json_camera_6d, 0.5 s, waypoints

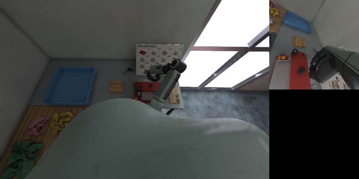R 147 -84 832, 1 45 89, -79 -55 29, 20, tips 19 37 148, 31 76 150, 8 76 149, -14 51 68. Base. Camera 1699, 0 -45 -89
{"arm": {"position": [0.147, -0.084, 0.832], "rotation": [-0.616, 0.705, -0.351, -0.788, -0.545, 0.288], "gripper": 0.020, "thumb": [0.019, 0.037, 0.148], "index": [0.031, 0.076, 0.150], "middle": [0.008, 0.076, 0.149], "ring": [-0.014, 0.051, 0.068]}, "base": [0.000, 0.000, 0.000]}

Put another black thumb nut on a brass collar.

{"arm": {"position": [0.042, -0.083, 0.853], "rotation": [-0.520, 0.761, -0.388, -0.854, -0.461, 0.240], "gripper": 0.006, "thumb": [0.021, 0.054, 0.143], "index": [0.029, 0.066, 0.147], "middle": [0.008, 0.069, 0.147], "ring": [-0.013, 0.050, 0.068]}, "base": [0.000, 0.000, -0.001]}
